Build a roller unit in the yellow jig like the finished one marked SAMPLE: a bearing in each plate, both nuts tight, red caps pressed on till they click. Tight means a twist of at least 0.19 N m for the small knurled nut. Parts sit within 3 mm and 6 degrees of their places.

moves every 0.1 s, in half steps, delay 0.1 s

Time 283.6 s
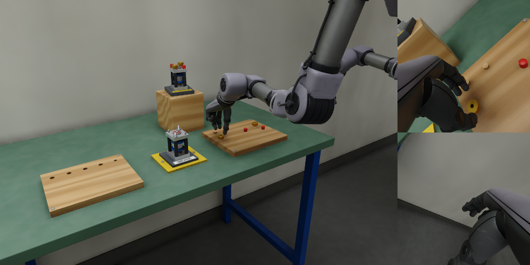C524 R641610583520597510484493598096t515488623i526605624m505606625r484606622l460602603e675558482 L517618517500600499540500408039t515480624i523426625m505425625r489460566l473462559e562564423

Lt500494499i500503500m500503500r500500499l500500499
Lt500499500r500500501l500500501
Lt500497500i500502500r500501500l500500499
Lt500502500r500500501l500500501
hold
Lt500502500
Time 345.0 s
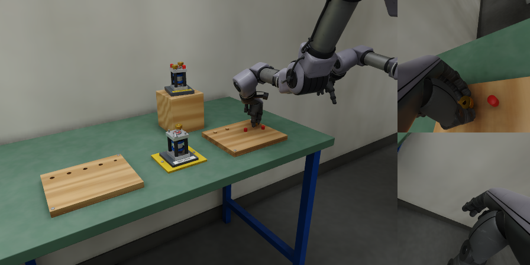C524 R641610583520597510484493598096t515488623i526605624m505606625r484606622l460602603e675558482 L554624548500600500452500412021t515472625i522437626m505436625r489460566l473462560e571555457

Lt501492498i500505499m500501499r500500499l500500499
Lt501486497i499507499m500502499r500500497l500500497
Lt501488497
L500498500t501488497i499507498m500504498r500500497l500500498
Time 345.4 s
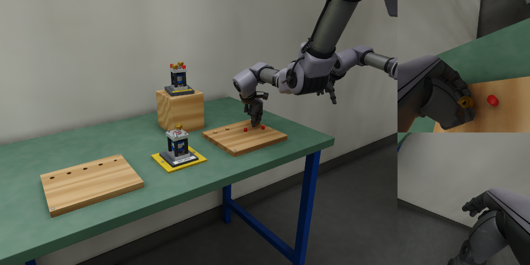C524 R641610583520597510484493598096t515488623i526605624m505606625r484606622l460602603e675558482 L554624548500600500452500412019t515471624i522438626m505436625r489460564l473462557e571555457

L500492500m500505498r500500497l500500498
L500482500r500500497l500500498
L501474503t502488497i499507498r500500497l500500498
L501474503m500505498r500499497l500499498
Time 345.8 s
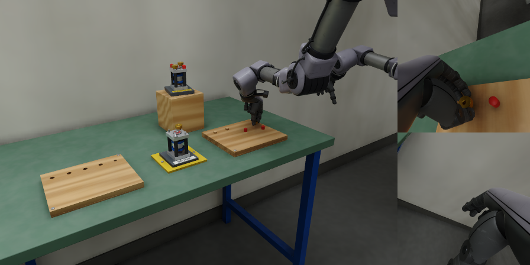C524 R641610583520597510484493598096t515488623i526605624m505606625r484606622l460602603e675558482 L554622548500600500452500412018t514470624i522438626m505436625r489460561l473462555e571556456

L500484500i499508498r500499497l500499498
Lt502487496l500499498
L500498500r500499498l500499498
Li499508497m500506498
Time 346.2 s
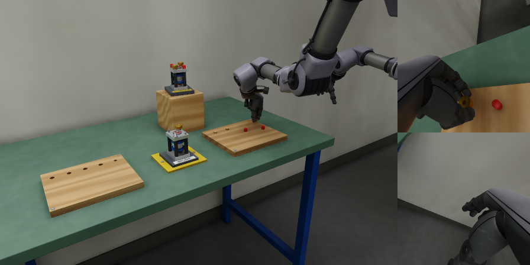C524 R641610583520597510484493598096t515488623i526605624m505606625r484606622l460602603e675558482 L554619548500600500452500412018t515470624i522438626m505437625r488459557l473461552e571556455

Lt502487496i499509497r500499499l500499499
Lt502486496r500499499
L490494492500496500500
L475480480500492500500t502485496
